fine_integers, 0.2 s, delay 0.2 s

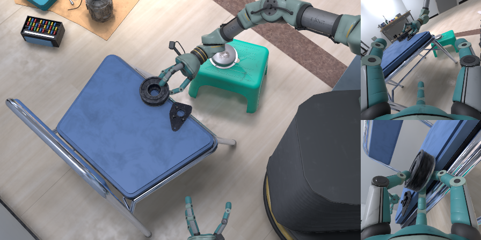R 645 -315 475, 75 65 -8, -6 -4 -100, 38, tips 0 -33 147, 26 15 147, -13 12 148. L 542 98 472, -1 -100 -7, -100 1 1, 142, tips 0 82 147, 71 -41 147, -71 -41 147. Camera 622 384 1878, -2 -38 -92, -100 4 0
64469,-31527,47528,-15311,7069,-6466,3795,0,-3312,14655,2647,1539,14671,-1270,1158,14824,54180,9803,47247,12540,-12629,11596,14210,0,8202,14656,7109,-4106,14652,-7110,-4105,14652

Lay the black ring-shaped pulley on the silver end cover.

64485,-31504,47606,-15294,7073,-6463,619,0,317,12855,-1437,-808,11728,2675,-1548,10842,54163,9813,47267,12530,-12630,11610,14210,0,8202,14656,7110,-4106,14652,-7110,-4105,14652
